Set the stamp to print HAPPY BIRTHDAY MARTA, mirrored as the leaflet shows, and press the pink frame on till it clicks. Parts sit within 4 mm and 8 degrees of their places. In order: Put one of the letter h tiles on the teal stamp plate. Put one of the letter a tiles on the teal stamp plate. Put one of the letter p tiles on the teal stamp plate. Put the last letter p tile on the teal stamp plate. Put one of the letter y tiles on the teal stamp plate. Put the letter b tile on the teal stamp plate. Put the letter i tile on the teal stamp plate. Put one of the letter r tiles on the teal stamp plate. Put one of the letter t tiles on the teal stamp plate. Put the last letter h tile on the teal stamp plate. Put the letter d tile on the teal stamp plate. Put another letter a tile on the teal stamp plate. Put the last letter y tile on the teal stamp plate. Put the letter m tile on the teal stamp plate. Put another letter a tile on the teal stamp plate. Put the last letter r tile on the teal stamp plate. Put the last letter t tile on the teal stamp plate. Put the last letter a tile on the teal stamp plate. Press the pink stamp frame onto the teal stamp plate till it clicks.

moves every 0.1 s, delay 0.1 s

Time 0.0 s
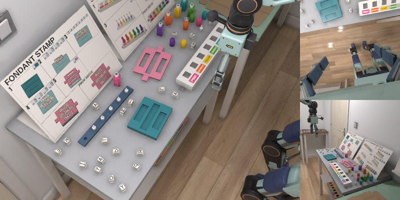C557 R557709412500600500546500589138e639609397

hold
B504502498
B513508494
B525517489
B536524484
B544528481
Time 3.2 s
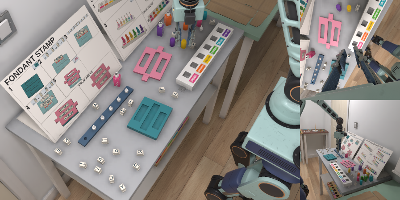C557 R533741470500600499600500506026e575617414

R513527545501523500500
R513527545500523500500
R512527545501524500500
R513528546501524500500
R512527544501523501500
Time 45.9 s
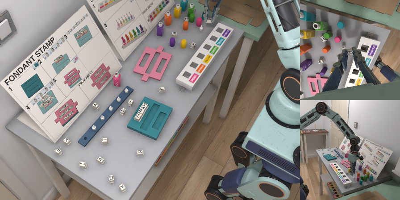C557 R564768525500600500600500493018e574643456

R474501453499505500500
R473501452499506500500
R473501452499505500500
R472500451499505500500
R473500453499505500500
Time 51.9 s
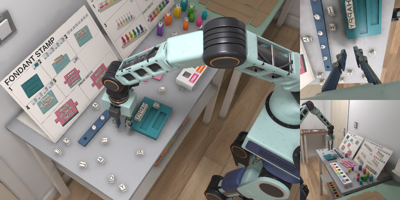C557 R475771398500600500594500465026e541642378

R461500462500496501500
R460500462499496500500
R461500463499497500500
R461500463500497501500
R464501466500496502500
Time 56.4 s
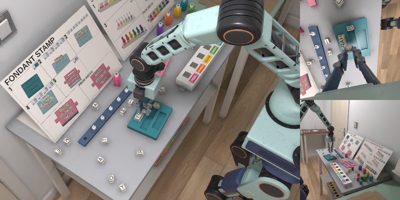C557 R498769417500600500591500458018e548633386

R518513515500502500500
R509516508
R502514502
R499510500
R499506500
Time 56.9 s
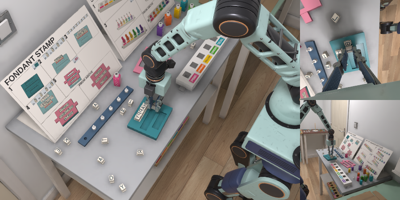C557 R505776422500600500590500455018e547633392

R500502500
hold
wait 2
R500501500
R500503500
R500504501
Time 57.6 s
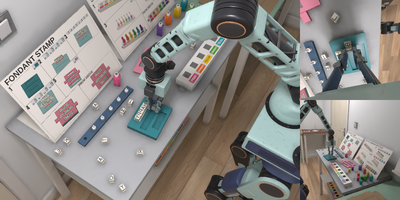C557 R505777422500600500590500455018e546634393

R500505501
R500506501
R500506501
hold
hold
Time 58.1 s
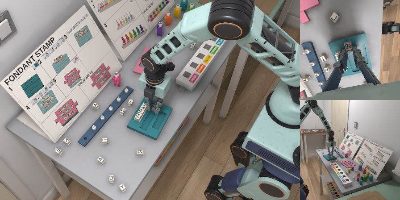C557 R505779423500600500589500455018e545636394

R500502500500500500510
R500502500500500500508
hold
R500500501
R500495501
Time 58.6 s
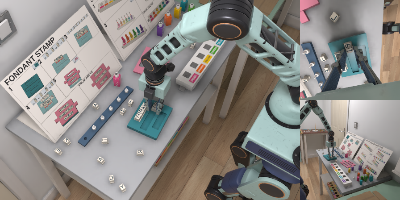C557 R505780423500600500589500455026e545636394

R500485500
R499480494500498500500
R496481483500495500500
R492487471501491499500
R489493460501488499500
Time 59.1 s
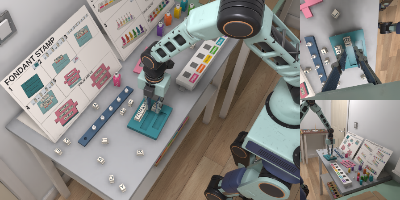C557 R504772418499600500592500460026e549632391

R488499455500487500500
R487500453500486500500
R487500453500486500500
R487501453500486500500
R488502457499487500500
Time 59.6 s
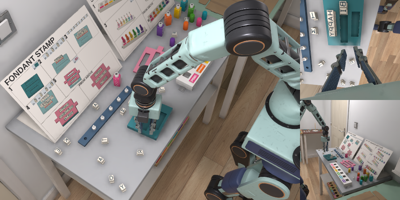C557 R497771393500600501599500485026e551632378

R490504464499489500500
R493507474500492500500
R496508485500496500500
R499507493499498501500
R499503498499499501500
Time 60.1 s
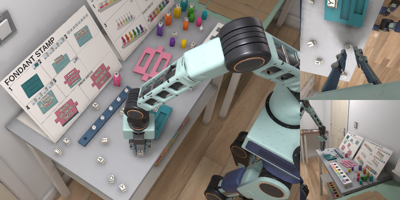C557 R493774379500600501600500500026e549636371

hold
hold
R499506501
R499513502
R499517501
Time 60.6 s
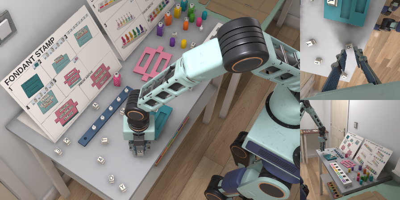C557 R493777378500600500600500501026e548637371

R500517500
R500512500
R500506500
hold
hold
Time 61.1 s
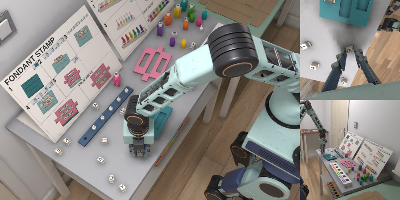C557 R492783379500600500600500501026e544641371

R500500500500500500486
hold
hold
hold
hold
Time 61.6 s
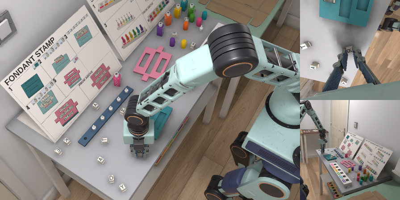C557 R492783379500600500600500501018e544641371

hold
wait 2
R500493500
R501485501
R502475505500501500500
R504470512500504500500
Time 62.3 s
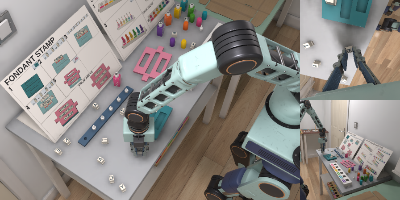C557 R493779379500600500600500501018e546639371

R507476528500509500500
R512488543500514499500
R513495551500517499500
R513498551500518500500
R513499551500517500500
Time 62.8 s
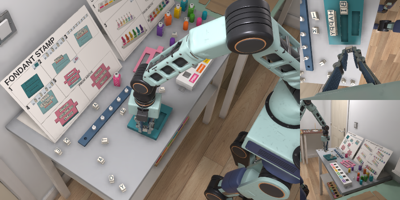C557 R498770399500600500598500478018e551631379

R512501548500516499500
R509507537500512499500
R506513525501508500500
R503516512501504500500
R501514504
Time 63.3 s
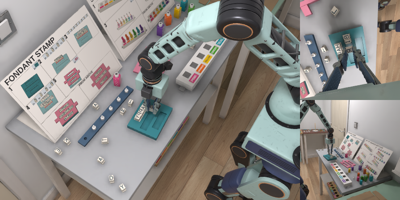C557 R503773419500600500590500456018e549632389

R500510500
R499506500
hold
R500501500
hold
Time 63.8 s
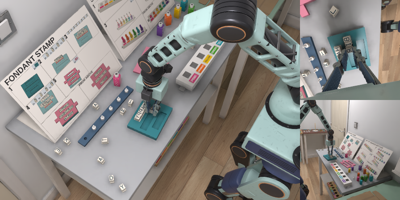C557 R503777419500600500590500456018e546635391

hold
R501501500
R501502500
R501503501
R500505501
R500506500
R500506500
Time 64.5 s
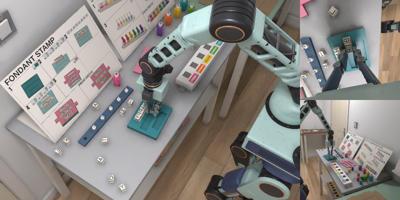C557 R504779419500600500590500456018e545636391

hold
hold
R501501501500501500510
R501501501500501500508
hold
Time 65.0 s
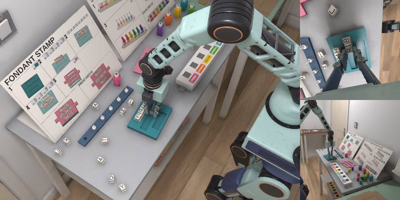C557 R504780419500600500590500456019e544636391

hold
R499498500
R500490500
R499482500500498500500
R495480503500488500500
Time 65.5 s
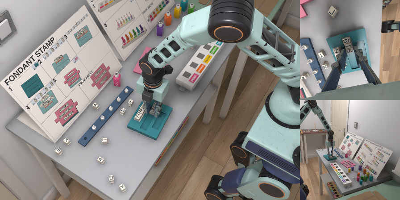C557 R504778419500600500589500455026e545635391

R490482506500475500500
R486489510500464500500
R483495513501456500500e496503516
R481498513501453500500e493506517
R480499512500453500500
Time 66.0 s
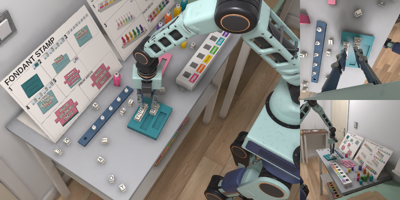C557 R498771423500600500600500505026e548633396

R481499513500453500500
R481499513500453500500
R483501511500458500500
R485503510500464500500
R491507507500475500500
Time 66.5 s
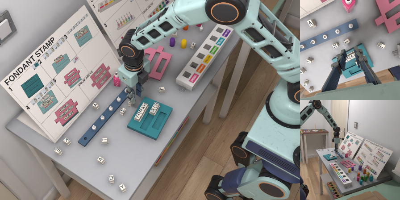C557 R487771430500600500560500580026e545637408

R495509504500486501500
R498506501
hold
R500500499500500500500
hold
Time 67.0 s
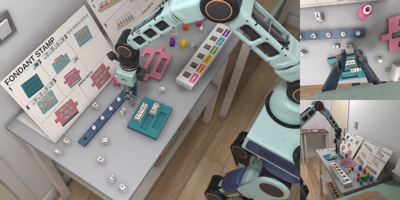C557 R485774432500600500538500593026e543640412

hold
R500501499
R500503499
R499509499501499500500
R499515500
R500518500500500500500
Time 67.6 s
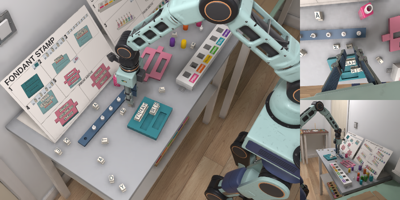C557 R484775431500600500537500593026e542641411

R500517501
R500512500
R500506500
hold
R500500500
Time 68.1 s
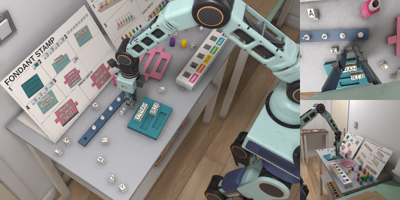C557 R484783432500600500537500593026e539645412

R500500500500500500486
hold
hold
hold
hold
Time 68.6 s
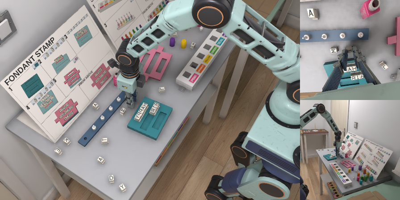C557 R484783432500600500537500593018e539645412

hold
R500493500
R500484499
R500477499
R501476499500502500500
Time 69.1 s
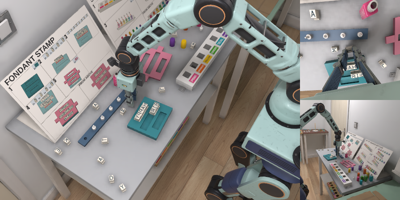C557 R484779432500600500537500593018e540643412

R504478497500511500500
R508482493500522500500
R512489489500532500500
R515496486499540500500
R516500485499543500500
